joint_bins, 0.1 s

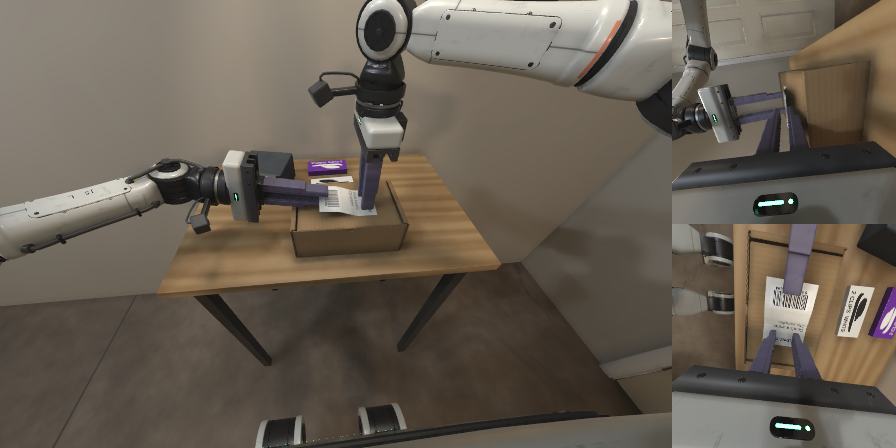R joints 110 25 -98 86 108 -91 -29, 492 -104 95, 1 0 -100, 100 -2 1, 29. L joints 80 44 -91 91 -14 44 -1, 492 -14 105, -2 -98 -18, 0 18 -98, 13. Torso joints 196. Base. Head -6 47. Camera 149 -8 385, 68 -7 -73, -10 -99 0

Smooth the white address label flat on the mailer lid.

128 128 128 128 128 128 128 59 128 128 128 128 128 128 128 26 128 128 128 128 128 128
